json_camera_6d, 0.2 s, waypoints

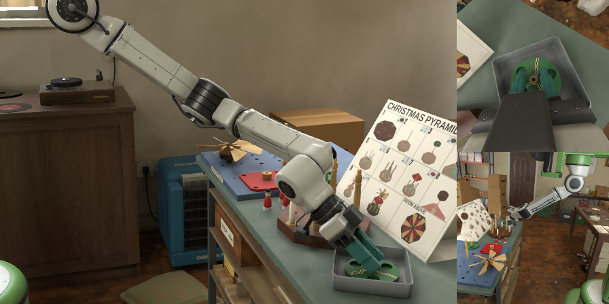R 293 219 1100, 67 73 -8, -40 27 -87, 32. Base. Camera 571, 1 -95 -30
{"arm": {"position": [0.293, 0.219, 1.100], "rotation": [0.620, -0.622, -0.478, -0.401, 0.272, -0.875], "gripper": 0.032}, "base": [0.000, 0.000, 0.000]}

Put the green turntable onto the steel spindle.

{"arm": {"position": [0.293, 0.169, 1.094], "rotation": [0.616, -0.621, -0.484, -0.409, 0.273, -0.871], "gripper": 0.032}, "base": [0.000, 0.000, 0.000]}
